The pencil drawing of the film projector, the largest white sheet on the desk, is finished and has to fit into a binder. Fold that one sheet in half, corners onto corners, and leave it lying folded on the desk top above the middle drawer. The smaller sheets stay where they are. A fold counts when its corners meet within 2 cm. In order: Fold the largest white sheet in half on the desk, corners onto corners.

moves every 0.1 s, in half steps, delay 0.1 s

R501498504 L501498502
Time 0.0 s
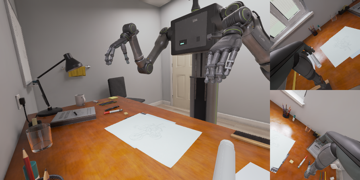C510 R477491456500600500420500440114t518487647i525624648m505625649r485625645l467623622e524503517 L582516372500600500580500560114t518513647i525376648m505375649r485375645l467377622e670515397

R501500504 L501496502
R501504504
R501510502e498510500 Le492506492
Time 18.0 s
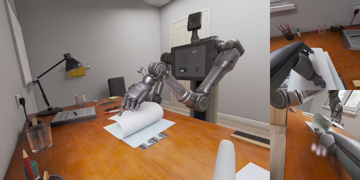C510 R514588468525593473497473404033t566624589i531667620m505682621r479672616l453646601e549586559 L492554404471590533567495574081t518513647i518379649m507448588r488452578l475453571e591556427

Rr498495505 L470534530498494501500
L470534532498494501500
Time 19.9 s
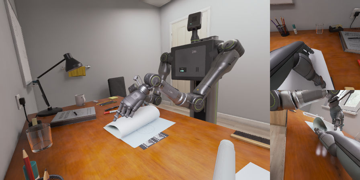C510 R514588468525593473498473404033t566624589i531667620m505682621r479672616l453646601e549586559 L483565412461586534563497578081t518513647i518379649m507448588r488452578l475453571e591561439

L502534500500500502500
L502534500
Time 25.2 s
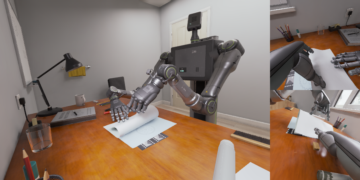C510 R480588446530593480517474405034t566624589i531667620m505683621r479673615l453646601e515561537 L501557399471590532574500567083t517513647i518376648m507448588r488452579l475453571e599562423

Rr499498503 L515574487488502489500
L508568494492500492500
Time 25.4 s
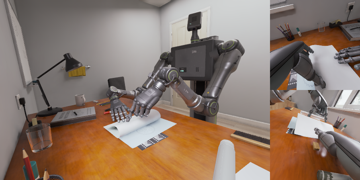C510 R480588446530593480517474405034t566624589i531667620m505683621r479673615l453646601e515561537 L504563397475592529575500566083t517513647i518376648m507448588r488452579l475453571e601563423

Rm500501498r499497503 L507554496495500495500
Rm500502497 L510544494t501500500
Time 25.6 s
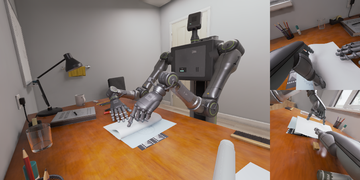C510 R480588446530593480517474405034t566624589i531667620m505683622r479673616l453646601e515561537 L504568397477594527575500566083t517513647i518376648m507448588r488452579l475453571e602565425

R502500500m500501498 L512538491
Rm500499501 L511534488i499500500
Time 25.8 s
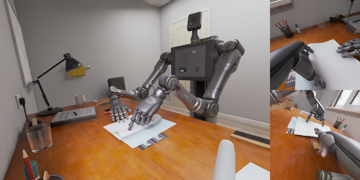C510 R480588446530593480517474405034t566624589i531667620m505684619r479673615l453646601e515561537 L505572396478594526576500565083t518513647i519376648m507448588r488452579l475453571e604567426

L510524492
L507514496
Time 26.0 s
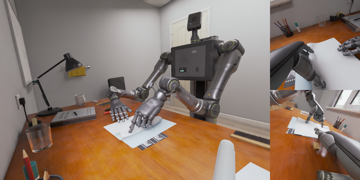C510 R480588446530593480517474405034t566624589i531667620m505683620r479673615l453646601e515561537 L506574395478594526576500565083t518513647i519376648m507448588r488452579l475453571e605568426

Li498500500
hold
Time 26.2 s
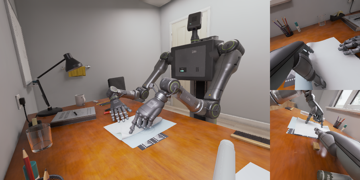C510 R480588446530593480517474405034t566624589i531667620m505683621r479673615l453646601e515561537 L506575395478594526576500565083t519513647i519376648m507448588r488452579l475453571e606568426

hold
Rr500497504 L502488499t499499500
L502470499
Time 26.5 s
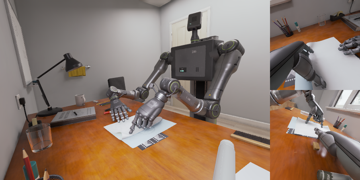C510 R480588446530593480517474405034t566624589i531667620m505683621r479673615l453646601e515561537 L506575395478594526576500565083t519513647i519376648m507448588r488452579l475453571e606568426

L502450500i498500500
L499440496t499500500
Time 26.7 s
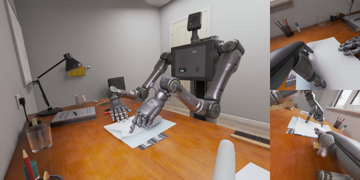C510 R480588446530593480517474405034t566624589i531667620m505683621r479673616l453646601e515561537 L506573395478594526576500565082t519513647i518377648m507448588r488452579l475453571e606568425

L487446475500502500500i500499500
L473462449
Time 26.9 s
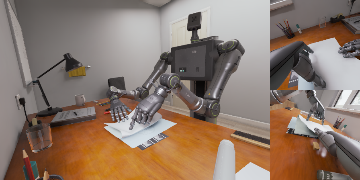C510 R480588446530593480517474405034t566624589i531667620m505683621r479673616l453646601e515561537 L506568394478594526576500566083t518513647i517376648m507448588r488452579l475453571e604566424

L463482430500504500500i501500500
Rr500497503 L462498425500504500500
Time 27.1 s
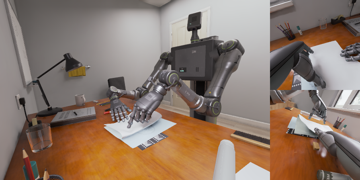C510 R480588446530593480517474405034t566624589i531667620m505683621r479673616l453646601e515561537 L503565390478594526576499565082t518513647i517377648m507448588r488452579l475453571e602563419

L474522445
L487542468
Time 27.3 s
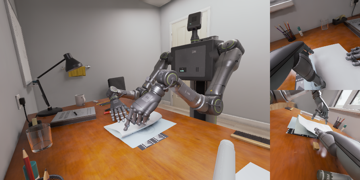C510 R480588446530593480517474405034t566624589i531667620m505683621r479672616l453646601e515561537 L500565384479594527577499564082t518513647i518379649m507448588r488452579l475453571e601558414

L499550487
L503550495
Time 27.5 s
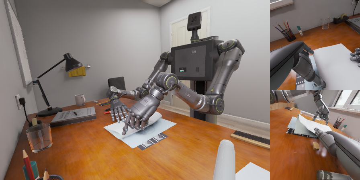C510 R480588446530593480517474405034t566624589i531667620m505683621r479672616l453646601e515562537 L499569381479594527577499563082t518513647i518379649m507448588r488452579l475453571e601557412

Rr499497503 L505540497
L505530497i501496499
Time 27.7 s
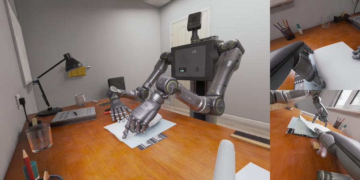C510 R480588446530593480517474405034t566624589i531667620m505683621r479672616l453646601e515562537 L499573381479594527577499563082t517513647i518379649m507448588r488452579l475453571e602559412

Rr499497503 L502506499t501500500
L502480500500500500500i500495498
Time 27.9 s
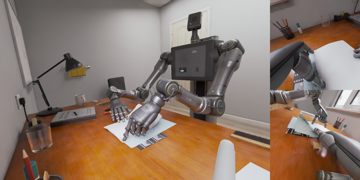C510 R480588446530593480517474405034t566624589i531667620m505683621r479672616l453646601e515561537 L499575380479594527577500563082t517513647i518378649m507448588r488452579l475453571e603559413

L502458500t501500500
L505442505
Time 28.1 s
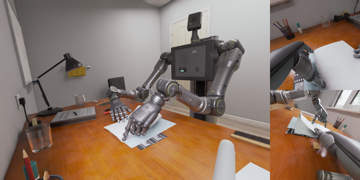C510 R480588446530593480517474405034t566624589i531667620m505683621r479672616l453646601e515562537 L499573380479594527577499563083t518513647i518377648m507448588r488452579l475453571e603559413

L527446525
L553456547i500497499
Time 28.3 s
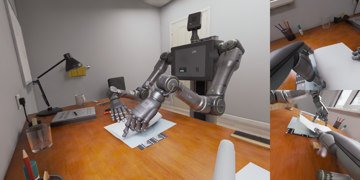C510 R480588446530593479517474405034t566624589i531667620m505683621r479672616l453646601e515562537 L500569381479594527577499563082t518513647i518378648m507448588r488452579l475453571e602558412

L573476564i500498499
Rr499498503 L584490573
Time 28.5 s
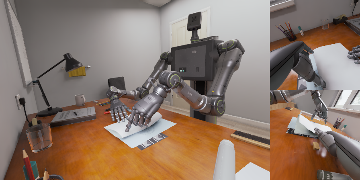C510 R480588446530593479517474405034t566624589i531667620m505683621r479672616l453646601e515562537 L504565385478594526577500564082t518513647i518378648m507448588r488452579l475453571e603559412

L585498575
L582506572
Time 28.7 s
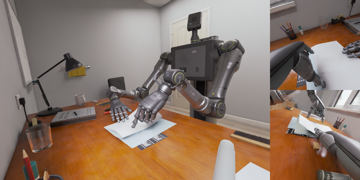C510 R480588446530593480517474405034t566624589i531667620m505683621r479672616l453646601e515562537 L511565390478594526577500564080t518513647i518381649m507448588r488452579l475453571e606564416

L560522553
L534542529
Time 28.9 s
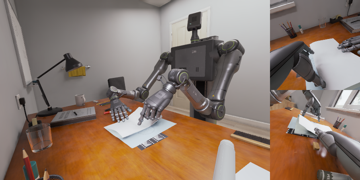C510 R480588446530593480517474405034t566624589i531667620m505683621r479672616l453646601e515562537 L517565396478594526577500564080t518513647i518381649m507448588r488452579l475453571e610569421

L516552510
L508550500
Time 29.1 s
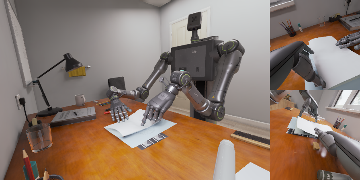C510 R480588446530593480517474405034t566624589i531667620m505683621r479672616l453646601e515561537 L520569398478594526577500564080t518513647i518381649m507448588r488452579l475453571e612572425

L507542497
Rr500497502 L504530499i500494498
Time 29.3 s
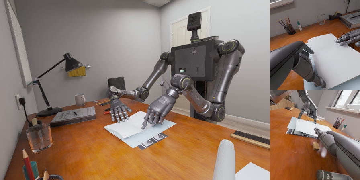C510 R480588446530593480517474405034t566624589i531667620m505683621r479672616l453646601e515561537 L520573398479594527577500563080t518513647i518381649m507448588r488452579l475453571e614574427

L502504499i500493498
L502480500i499492497
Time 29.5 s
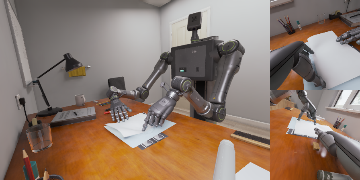C510 R480588446530593480517474405034t566624589i531667620m505683621r479672616l453646601e515561537 L521575398478594526577500563081t518513647i519380649m507448588r488452579l475453571e616575427

L500458500
L499442498t499500500i499495498
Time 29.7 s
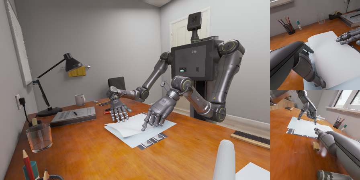C510 R480588446530593480517474405034t566624589i531667620m505683621r479672616l453646601e515561537 L521573398479594527577500563083t518513647i518377648m507448588r488452579l475453571e616575427

Rr499498503 L481446485i500497499
L460460470i500499500
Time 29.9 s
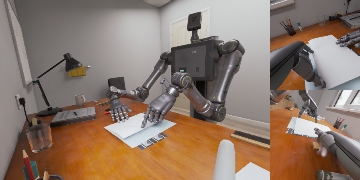C510 R480588446530593480517474405034t566624589i531667620m505683621r480672616l453646601e515561537 L520569398479594527577500563083t518513647i518376648m507448588r488452579l475453571e614573425

Rr499498503 L442476458
L438494457
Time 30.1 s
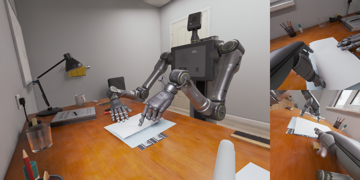C510 R480588446530593480517474405034t566624589i531667620m505683621r479672616l453646601e515561537 L517566395479594527577499563083t518513647i518375647m507448588r488452579l475453571e611570422

L456518467
L478540480
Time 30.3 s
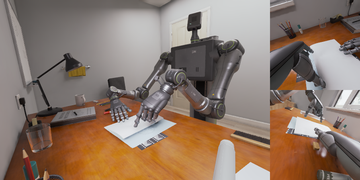C510 R480588446530593480517474405034t566624589i531667620m505683621r479672616l453646601e515561537 L511566391479594527578499563083t517513647i518375648m507448588r488452579l475453571e608566418

L496550491
L503550495
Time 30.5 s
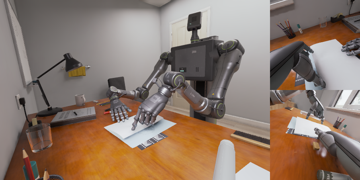C510 R480588446530593480517474405034t566624589i531667620m505683621r479672616l453646601e515562537 L510569390479594527578499563083t517513647i518375648m507448588r488452579l475453571e607565417

Rr499498502 L505540497
L505532497t501500500
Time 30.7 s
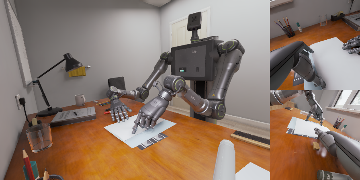C510 R480588446530593480517474405034t566624589i531667620m505683621r479672616l453646601e515562537 L510573389479594527577499563083t517513647i518376648m507448588r488452579l475453571e609567419

Rr499498502 L504522499
Li500501500
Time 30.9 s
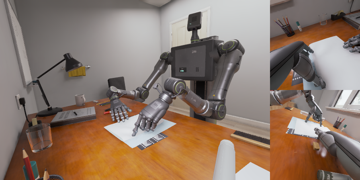C510 R480588446530593480517474405034t566624589i531667620m505683621r479672616l453646601e515562537 L510575389478594527578500563084t517513647i518376648m507448588r488452579l475453571e610568419

hold
hold
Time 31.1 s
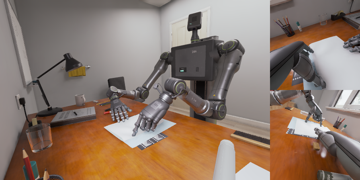C510 R480588446530593480517474405034t566624589i531667620m505683621r478672616l453646601e515561537 L510575389478594527578500563084t518514646i519376648m507448588r488452579l475453571e610568419

Lt500499500i499501500
Lt500498500
L501510502i498501500
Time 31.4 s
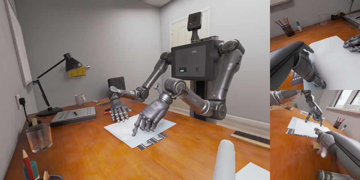C510 R480588446530593480517474405034t566624589i531667620m505683621r479672616l453646601e515561537 L510575389478594527578500563084t519514646i519376647m507448588r488452579l475453571e610568419

L501500502
L502488500t499497500
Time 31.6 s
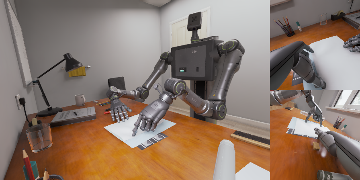C510 R480588446530593480517474405034t566624589i531667620m505683621r479672616l453646601e515561537 L510575389478594527578500563084t519514646i519375647m507448588r488452579l475453571e610568419

Rr500498503 L505470497t499496501i498503501
R502498500 L510452490t500496501i499505501
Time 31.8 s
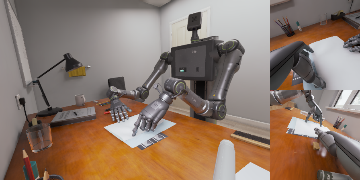C510 R480588446530593480517474405034t566624589i531667620m505683621r479673616l453646601e515561537 L510575389479594527578499563083t518512646i518375647m507448588r488452579l475453571e610568419

R502486500 L518434484i500506502
R502474500 L524424475t500501501i500501501
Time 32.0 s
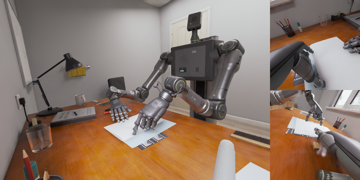C510 R480588446530593480517474405034t566624589i531667620m505683621r479673616l453646601e515561537 L510572388479594527577499563080t518510647i517378648m507448588r488452579l475453571e609567418

R501460506 L528418467t500503500i501497500
R497448512r500500499 L531416462t500503500i501496499
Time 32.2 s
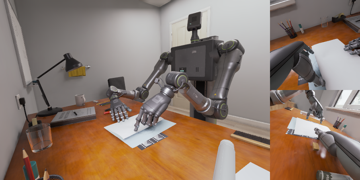C510 R480586446530593480517474405034t566624589i531667620m505683621r479671618l453646601e515561537 L512566387479594527577500563078t518510647i517380649m507448588r488452579l475453571e609565414

R493434523r500501498 L536418459
R489424530r500502497 L539422458t500501500
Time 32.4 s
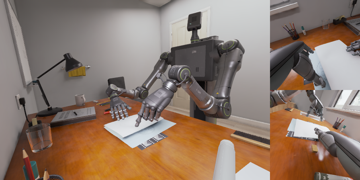C510 R480583447530593480517474405034t566624589i531667620m505683621r479670619l453646601e513560538 L514559384479594527577500564082t518512647i518377648m507448588r488452579l475453571e610562408

R487418540 L536436461
R483416545 L530450468
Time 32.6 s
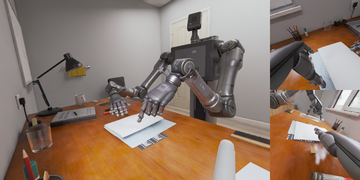C510 R479577449530593480517475405034t566624589i531667620m505683621r479672617l453646601e511559539 L517553380479594527577500564082t518513647i518378649m507448588r488452579l475453571e611558402

R482420553 L519470480
R479424555 L510484490
